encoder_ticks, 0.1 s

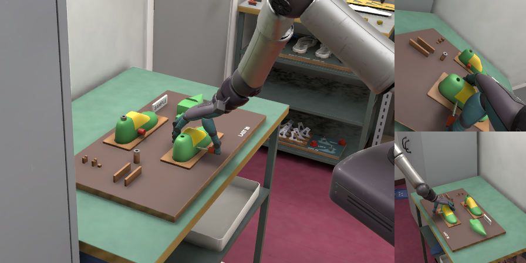R joints -39 58 -33 98 -64 -33 68, 588 191 51, 2 2 -100, 83 55 3, 96, tips 15 -17 120, 21 103 124, 4 104 124, -12 111 119, -28 108 100. Torso joints 767. Camera -505 904 784, 74 -48 -47, -52 -85 6
1602,2705,1672,3168,1319,1672,2825,96,15,-17,120,21,103,124,4,104,124,-12,111,119,-28,108,100,767

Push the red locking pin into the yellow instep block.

1602,2705,1672,3167,1317,1672,2827,85,14,-17,121,24,89,127,3,90,125,-12,111,119,-28,108,99,767
